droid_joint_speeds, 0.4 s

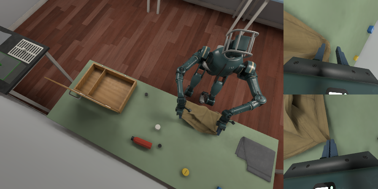R joints 92 26 -88 50 -82 67 -69, 693 -182 861, 35 30 -89, 93 -3 36, 2. L joints 95 27 -101 75 60 -67 -30, 678 178 845, 60 15 -78, 79 1 61, 36. Torso joints 246. Base. Camera 1178 -333 2235, -36 -19 -91, -43 90 -1

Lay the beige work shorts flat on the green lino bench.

[0.00, 0.00, 0.00, 0.00, 0.00, 0.00, 0.00, 1.00, 0.10, 0.01, 0.15, -0.06, 0.35, -0.20, -0.30, 0.61, 0.000, 0.000, 0.000, 0.000]
